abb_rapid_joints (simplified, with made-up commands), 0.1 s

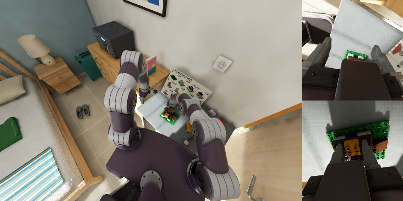R joints -30 70 37 35 0 39 42, 484 50 58, -1 -1 -100, -21 -98 1, 42. L joints 15 28 39 90 0 22 70, 422 285 203, 1 0 -100, 100 -9 1, 94. Torso joints 811. Base. Camera 6 32 933, 48 23 -85, 43 -90 0
T_ROB_R: MoveAbsJ [-29.6,69.6,36.6,35.3,-0.4,39.3,42.2], v10, fine, tool0;
T_ROB_R: g_MoveTo 41.5;
T_ROB_L: MoveAbsJ [14.8,27.9,39.2,90.5,-0.2,21.7,70.4], v10, fine, tool0;
T_ROB_L: g_MoveTo 94.0;
Set_torso [811.5];
Set_base [0.0,0.0,0.0];

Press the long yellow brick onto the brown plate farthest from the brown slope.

T_ROB_R: MoveAbsJ [-29.1,62.6,39.4,39.5,-0.3,39.3,46.6], v300, fine, tool0;
T_ROB_L: MoveAbsJ [14.8,27.8,39.3,90.5,-0.2,21.6,70.4], v10, fine, tool0;
Set_base [-0.1,0.0,0.0];
